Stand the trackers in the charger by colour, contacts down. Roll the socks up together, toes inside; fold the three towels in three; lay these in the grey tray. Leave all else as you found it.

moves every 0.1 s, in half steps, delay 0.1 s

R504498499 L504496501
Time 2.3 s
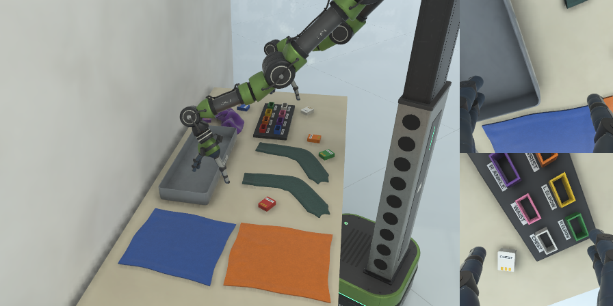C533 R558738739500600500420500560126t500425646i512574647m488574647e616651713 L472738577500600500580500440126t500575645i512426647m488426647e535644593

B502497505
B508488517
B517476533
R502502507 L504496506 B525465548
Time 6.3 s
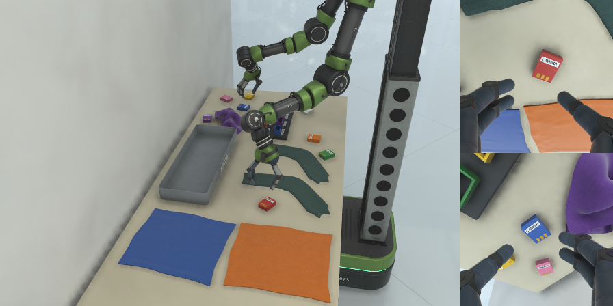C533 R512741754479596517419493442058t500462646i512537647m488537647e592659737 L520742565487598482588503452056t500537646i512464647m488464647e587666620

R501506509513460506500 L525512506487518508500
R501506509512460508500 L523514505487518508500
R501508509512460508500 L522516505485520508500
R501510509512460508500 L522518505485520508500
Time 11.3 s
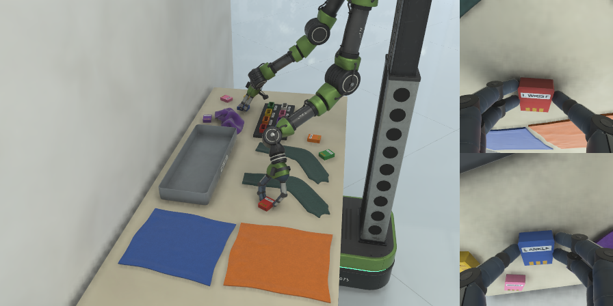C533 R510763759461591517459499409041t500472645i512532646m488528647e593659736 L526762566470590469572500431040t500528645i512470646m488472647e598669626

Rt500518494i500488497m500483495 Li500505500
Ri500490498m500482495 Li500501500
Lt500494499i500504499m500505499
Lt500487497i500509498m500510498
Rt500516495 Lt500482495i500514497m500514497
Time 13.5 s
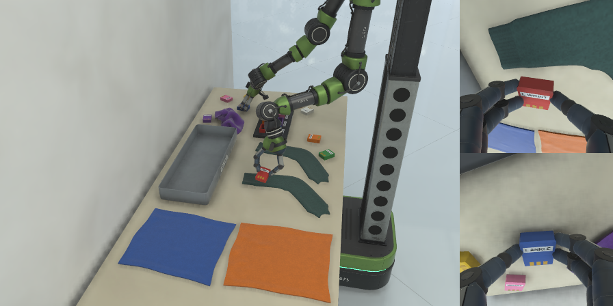C533 R510763759461591517459500409037t500475645i512529646m488528647e593659736 L524746593468594489587525457034t500525644i512472647m488477646e607670630

L501484563533472509500
L501484563532470510500
L503486564532470510500
L503486564534470511500t500491498i500513496m500505499
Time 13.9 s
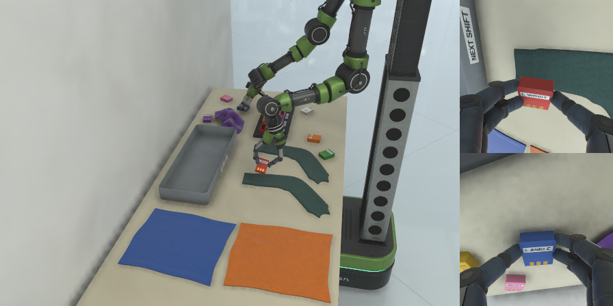C533 R510763759461591517459500409037t500475645i512529646m488528647e593659736 L523743603464593501591536478034t500525644i512472647m488477646e609670631

L503486562535472509500t500489497i500514496m500506499
L503488562535472509500t500487496i500516495m500508498
L503490562533472509500t500485496i500517495m500509498
L503490562532472510500
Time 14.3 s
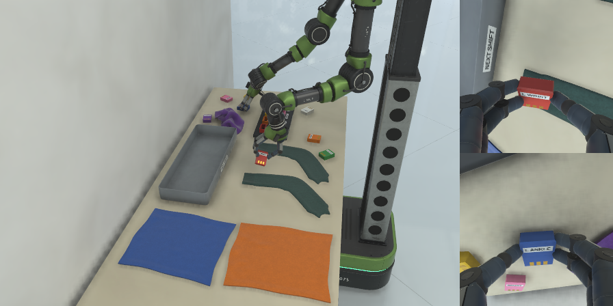C533 R510763759461591517459500409037t500475645i512529646m488528647e593659736 L523742614458590512591542501034t500526645i512472647m488477646e612670632

L503490562532472510500
L505490563532472510500t500491498i500513497m500505499
L505492563532472510500
L505492563534472511500i500513496
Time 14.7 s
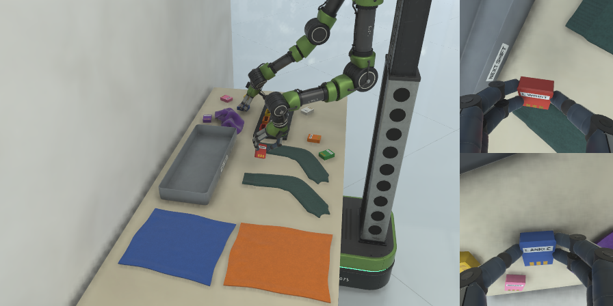C533 R510763759461591517459500409037t500475645i512529646m488528647e593659736 L523740624450585520586545523034t500526645i512472647m488477646e617669633

L505494563534472511500t500488497i500514496
L505492563534472511500t500487496i500516495m500507498
L504494564533472509500t500485495i500517495m500508498
L504494566532472510500
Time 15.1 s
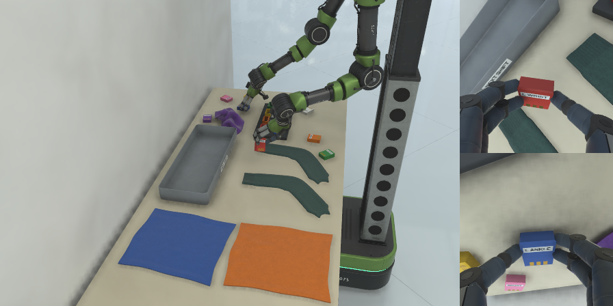C533 R510763759461591517459500409037t500475645i512529646m488528647e592659736 L524739635442577526578544545034t500526645i512472647m488477646e623669635

L506496567532472510500
L506496567534470511500
L508496568534472511500
Rm500481494 L508496568534472511500
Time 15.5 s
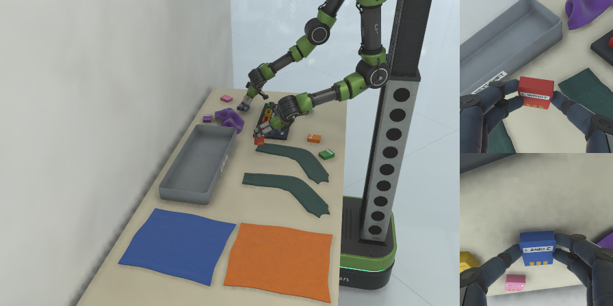C533 R510763759461591517459500409037t500475645i512529646m488528647e592659736 L524738646433569529567537565034t500525645i512472647m488477646e629667635

L507498570532472510500
L508498572532472510500
L508498574532472510500
L512500575532472510500
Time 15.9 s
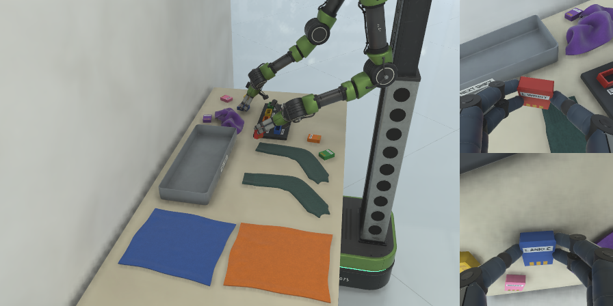C533 R510763759461591517459500409037t500475645i512529646m488528647e592659736 L524738657425559529553527580034t500525645i512472647m488477646e635666634

L511502577532472510500
L512502581532472510500
L513504584532474510500
L512504580529476509500
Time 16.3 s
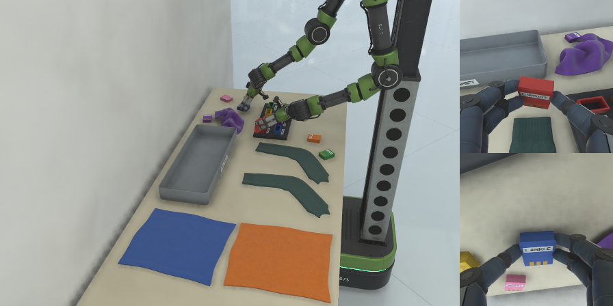C533 R510763759461591517459500409037t500475645i512529646m488528647e592659736 L525737670417550527538514592034t500525645i512472647m488477646e639665627

L513508576523480507500
L513508569517484506500
L516512568513490504500t500489497i500516495m500507498
Rt500515496 L518514567508494502500t500491498i500513496m500505499
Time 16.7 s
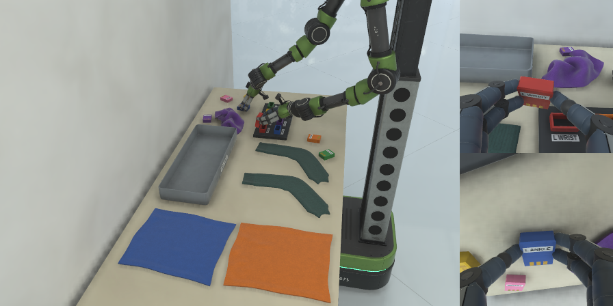C533 R510763759462591517459500409037t500475645i512529646m488528647e592659736 L527738683413543523526503596034t500525645i512472647m488477646e634665618

L520518567
L521520557m500504499
L522522543501500498500
L519520525
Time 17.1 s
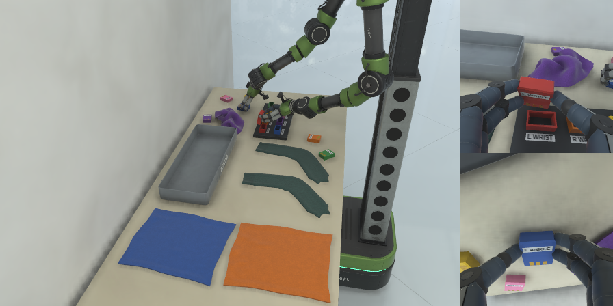C533 R510763759462591517459500409037t500474645i512529646m488527647e592659736 L529741693412542522524501597034t500526645i512472647m488477646e626667616

L517516514
hold
hold
hold
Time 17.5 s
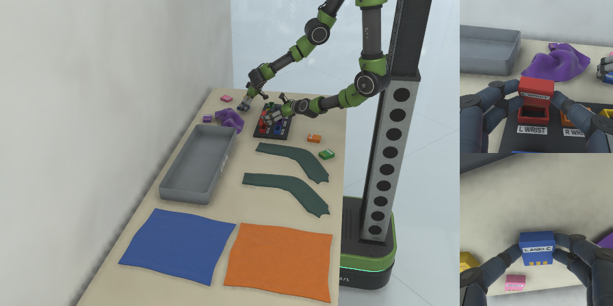C533 R510763759461591517459500409037t500474645i512529646m488527647e592659736 L532744695412542522524500597034t500526645i512472647m488477646e624667616

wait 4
L502500501
L502500501499498497500
L501502503496496492500
L501500503495494490500
L503502503494492487500
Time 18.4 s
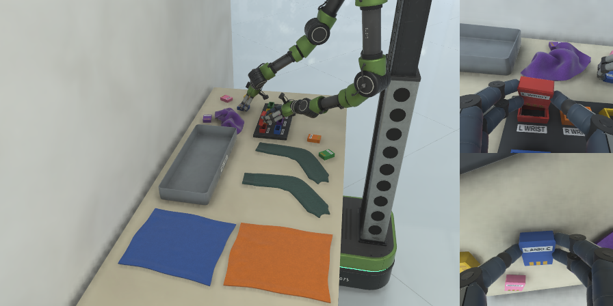C533 R510763759461591517459500409037t500474645i512529646m488527647e592659736 L532744695413544521524500597034t500526645i512472647m488477646e623667616

L503500503494492487500
L503502503494492486500
L500500500495492488500
L500498500497492491500
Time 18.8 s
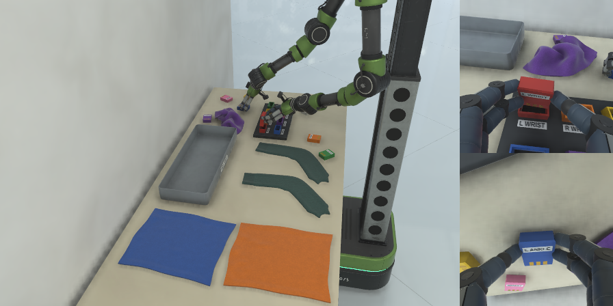C533 R510763759461591517459500409037t500474645i512529646m488527647e592659736 L532745696415551516520502598034t500526645i512472647m488477646e623667616

L500498500
L500498500497496495500
hold
L500500500497498495500
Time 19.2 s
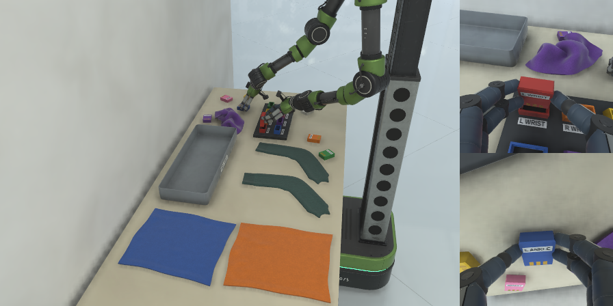C533 R510763759462591517459500409037t500474645i512529646m488527647e592659736 L532745696417554512516503599034t500526645i512472647m488477646e622668616

Re496498501 L502502501e497500503
hold
Rt500513496i500493499m500484495
Rt500515496i500492499m500483495
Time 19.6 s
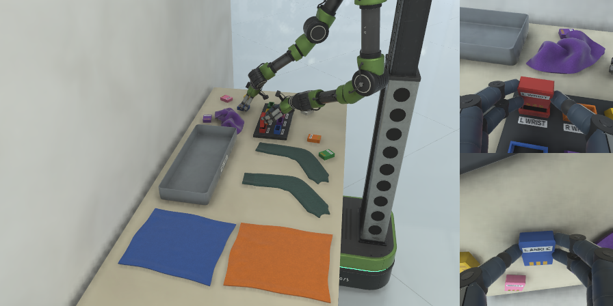C533 R510763759462591517459500409037t500474645i512529645m488527647e592658736 L531746696418556511515504599034t500526645i512472647m488477646e622667617

Rt500516496m500482495
Rt500516495
Ri500491498
hold
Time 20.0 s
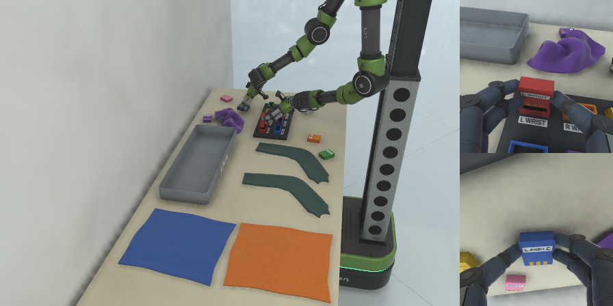C533 R510763759462591517459500409037t500474645i512529646m488527647e592659736 L532745695418556511515504599034t500526645i512472647m488477646e622668616

L502500501
L502502501498498499500
L502504501
L499504502499498497500
L499506502
L499508502497498497500
